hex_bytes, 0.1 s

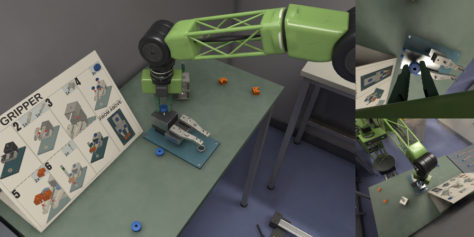R -52 739 729, 0 100 0, 100 0 -2, 24. Base. Camera 844, -1 73 68, 100 1 0

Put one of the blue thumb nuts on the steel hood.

80480081F800800800FFF800800800
